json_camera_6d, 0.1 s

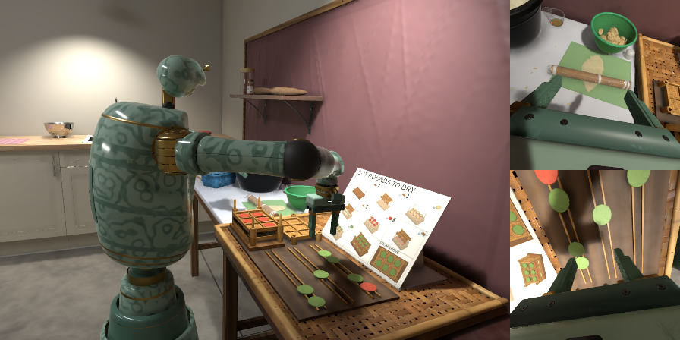R 210 192 1049, -4 98 20, -93 3 -36, 66. L -71 12 1626, 68 58 44, 40 21 -89, 110. Base. Camera 563, 3 -98 -21
{"right": {"position": [0.210, 0.192, 1.049], "rotation": [0.357, 0.206, -0.911, -0.933, 0.033, -0.358], "gripper": 0.066}, "left": {"position": [-0.071, 0.012, 1.626], "rotation": [0.612, -0.786, 0.084, 0.396, 0.213, -0.893], "gripper": 0.110}, "base": [0.000, 0.000, 0.000]}

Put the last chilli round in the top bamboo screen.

{"right": {"position": [0.246, 0.215, 1.013], "rotation": [0.355, 0.201, -0.913, -0.934, 0.037, -0.356], "gripper": 0.066}, "left": {"position": [-0.071, 0.012, 1.626], "rotation": [0.612, -0.786, 0.084, 0.397, 0.213, -0.893], "gripper": 0.110}, "base": [0.000, 0.000, 0.000]}
